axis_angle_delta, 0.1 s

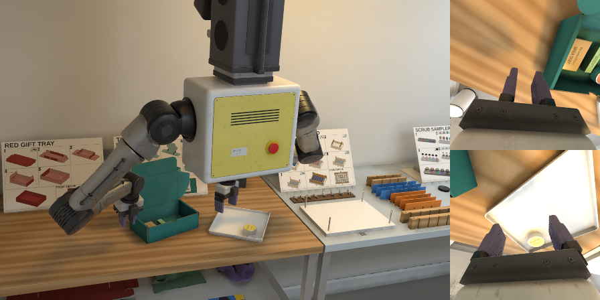R 370 -165 93, 0 0 -100, 45 -89 0, 80. L 362 252 108, 20 5 -98, 20 -98 -1, 28. Base. Camera -1192 662 985, 83 -43 -34, -44 -90 5

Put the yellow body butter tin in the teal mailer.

right position: -4.7 -3.3 -0.7; rotation: -0.03 0.03 1.00 7.1
left position: 0.0 0.0 0.0
base: 0.0 0.0 0.0
